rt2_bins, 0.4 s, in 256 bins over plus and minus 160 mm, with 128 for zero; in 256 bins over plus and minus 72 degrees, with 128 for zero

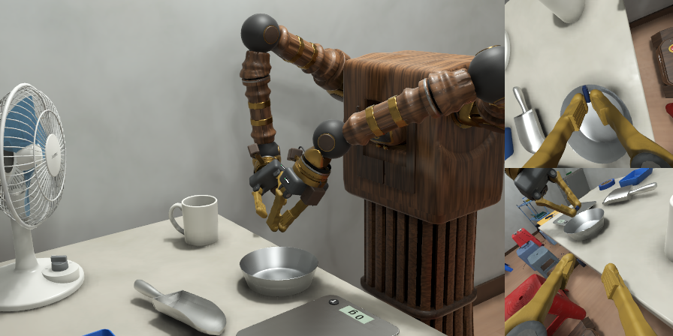R 422 -69 72, 51 80 -32, 55 -58 -60, 40. L 522 97 101, 30 -44 -85, -95 -5 -31, 6. Camera 1210 1068 567, -52 -80 -28, -83 56 -4

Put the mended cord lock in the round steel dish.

0 121 114 138 130 125 125 153 149 155 121 136 151 139 255
